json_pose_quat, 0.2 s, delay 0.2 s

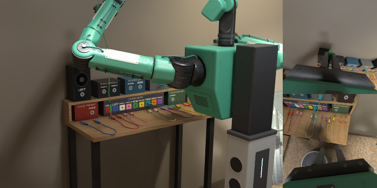R 433 -331 283, 44 16 -88, 34 -94 0, 37. L 633 324 578, 88 -2 -47, -3 -100 -1, 12. Base. Camera -1108 1249 632, 80 -55 -22, -56 -83 1
{"right": {"position": [0.433, -0.331, 0.283], "rotation": [0.041, -0.956, -0.166, -0.237], "gripper": 0.037}, "left": {"position": [0.633, 0.324, 0.578], "rotation": [0.005, 0.858, -0.014, 0.513], "gripper": 0.012}, "base": [0.000, 0.000, 0.000]}

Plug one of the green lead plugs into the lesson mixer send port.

{"left": {"position": [0.650, 0.312, 0.582], "gripper": 0.000}}
